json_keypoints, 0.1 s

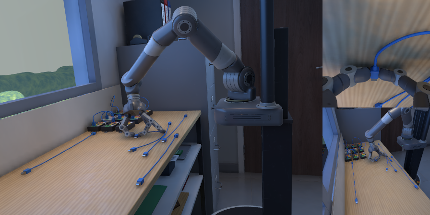R 526 207 6, -14 31 -94, -97 -24 6, 12, tips 0 -22 157, 30 125 157, 0 14 160, -30 124 157. Base. Camera -11 1330 378, 33 -92 -19, -94 -32 -9
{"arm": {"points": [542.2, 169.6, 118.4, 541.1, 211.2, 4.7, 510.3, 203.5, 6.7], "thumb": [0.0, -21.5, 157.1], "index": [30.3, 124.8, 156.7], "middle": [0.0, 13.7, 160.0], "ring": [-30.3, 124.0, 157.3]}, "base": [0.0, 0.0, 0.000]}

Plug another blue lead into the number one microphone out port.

{"arm": {"points": [541.4, 169.5, 116.1, 534.3, 209.7, 2.9, 514.9, 204.9, 4.1], "thumb": [0.0, 0.5, 144.1], "index": [30.3, 118.1, 162.6], "middle": [0.0, -20.3, 134.0], "ring": [-30.3, 117.0, 163.3]}, "base": [0.1, 0.0, 0.000]}
